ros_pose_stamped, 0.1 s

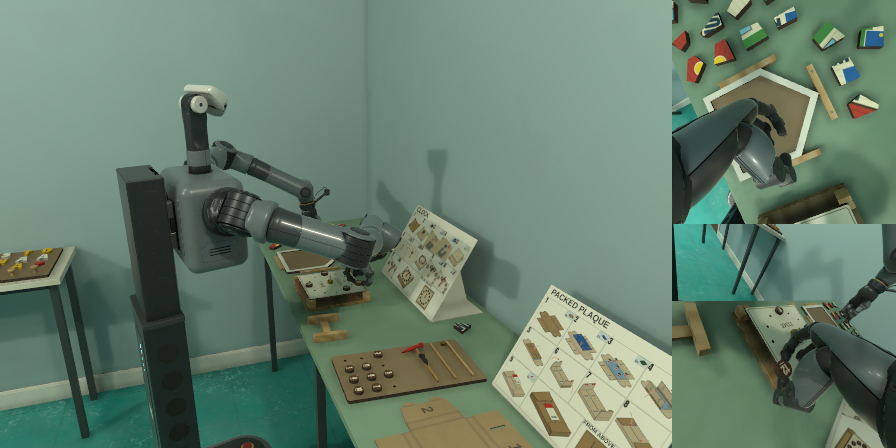R 533 -49 87, 0 2 -100, -30 95 2, 10, tips 17 28 107, 26 64 108, 6 45 63, -13 42 57. L 601 355 107, 8 -70 -71, -8 -71 70, 14, tips 17 -25 107, 26 -68 109, 6 -44 74, -13 -40 67. Base. Camera -291 -1381 830, 46 83 -32, 87 -49 -2
right_pose: {position: {x: 0.5325, y: -0.0487, z: 0.0871}, orientation: {x: 0.153, y: -0.988, z: -0.009, w: 0.001}}
right_gripper: {position: 0.0104}
right_thumb: {thumb_x: 0.0167, thumb_y: 0.0279, thumb_z: 0.1075}
right_index: {index_x: 0.0256, index_y: 0.0644, index_z: 0.1084}
right_middle: {middle_x: 0.0056, middle_y: 0.0452, middle_z: 0.0630}
right_ring: {ring_x: -0.0135, ring_y: 0.0420, ring_z: 0.0567}
left_pose: {position: {x: 0.6014, y: 0.3546, z: 0.1074}, orientation: {x: 0.923, y: -0.024, z: 0.052, w: 0.380}}
left_gripper: {position: 0.0144}
left_thumb: {thumb_x: 0.0170, thumb_y: -0.0250, thumb_z: 0.1073}
left_index: {index_x: 0.0259, index_y: -0.0677, index_z: 0.1085}
left_middle: {middle_x: 0.0056, middle_y: -0.0441, middle_z: 0.0744}
left_ring: {ring_x: -0.0131, ring_y: -0.0402, ring_z: 0.0667}
base: {forward: 0.0000, left: 0.0000, turn_left: 0.000}

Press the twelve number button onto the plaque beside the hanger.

right_pose: {position: {x: 0.5539, y: 0.0089, z: 0.0871}, orientation: {x: 0.155, y: -0.988, z: -0.012, w: -0.003}}
right_gripper: {position: 0.0000}
right_thumb: {thumb_x: 0.0181, thumb_y: 0.0334, thumb_z: 0.1055}
right_index: {index_x: 0.0256, index_y: 0.0589, index_z: 0.1063}
right_middle: {middle_x: 0.0056, middle_y: 0.0452, middle_z: 0.0629}
right_ring: {ring_x: -0.0133, ring_y: 0.0417, ring_z: 0.0570}
left_pose: {position: {x: 0.6013, y: 0.3548, z: 0.1075}, orientation: {x: 0.923, y: -0.024, z: 0.052, w: 0.380}}
left_gripper: {position: 0.0141}
left_thumb: {thumb_x: 0.0169, thumb_y: -0.0250, thumb_z: 0.1073}
left_index: {index_x: 0.0256, index_y: -0.0670, index_z: 0.1085}
left_middle: {middle_x: 0.0056, middle_y: -0.0442, middle_z: 0.0740}
left_ring: {ring_x: -0.0131, ring_y: -0.0402, ring_z: 0.0669}
base: {forward: 0.0000, left: -0.0001, turn_left: 0.000}
